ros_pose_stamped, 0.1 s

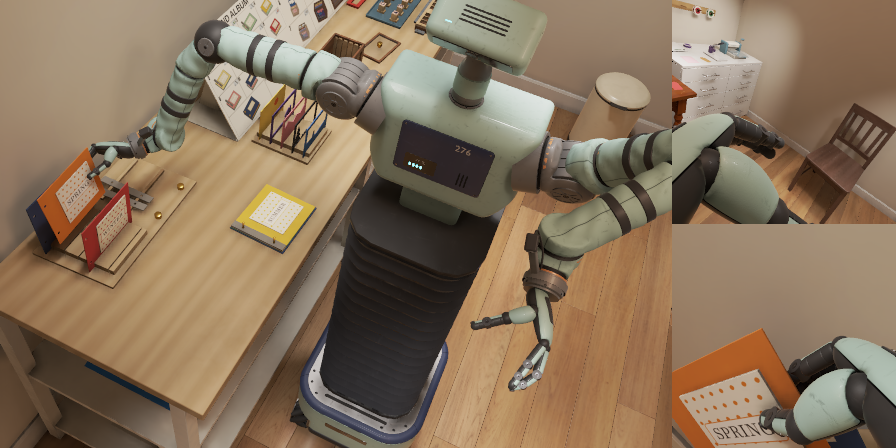R 275 -743 166, 97 1 -26, 1 -100 0, 0, tips 13 32 104, 20 46 105, 6 44 106. L 498 204 498, 68 -58 -44, -61 -78 9, 81, tips 13 10 103, 18 -89 104, 3 -89 105. Base. Camera 1059 99 1322, -62 -18 -76, -41 90 11
right_pose: {position: {x: 0.2746, y: -0.7432, z: 0.1665}, orientation: {x: -0.792, y: -0.003, z: -0.610, w: 0.001}}
right_gripper: {position: 0.0001}
right_thumb: {thumb_x: 0.0133, thumb_y: 0.0320, thumb_z: 0.1045}
right_index: {index_x: 0.0197, index_y: 0.0456, index_z: 0.1051}
right_middle: {middle_x: 0.0065, middle_y: 0.0438, middle_z: 0.1060}
left_pose: {position: {x: 0.4976, y: 0.2042, z: 0.4982}, orientation: {x: 0.810, y: -0.255, z: 0.486, w: 0.207}}
left_gripper: {position: 0.0806}
left_thumb: {thumb_x: 0.0127, thumb_y: 0.0103, thumb_z: 0.1033}
left_index: {index_x: 0.0178, index_y: -0.0890, index_z: 0.1043}
left_middle: {middle_x: 0.0034, middle_y: -0.0895, middle_z: 0.1053}
base: {forward: 0.0000, left: 0.0000, turn_left: 0.000}

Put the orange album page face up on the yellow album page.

right_pose: {position: {x: 0.2774, y: -0.7338, z: 0.2167}, orientation: {x: -0.791, y: -0.005, z: -0.611, w: 0.003}}
right_gripper: {position: 0.0005}
right_thumb: {thumb_x: 0.0138, thumb_y: 0.0425, thumb_z: 0.1008}
right_index: {index_x: 0.0188, index_y: 0.0413, index_z: 0.1034}
right_middle: {middle_x: 0.0053, middle_y: 0.0377, middle_z: 0.1031}
left_pose: {position: {x: 0.4973, y: 0.2052, z: 0.4980}, orientation: {x: 0.810, y: -0.255, z: 0.486, w: 0.208}}
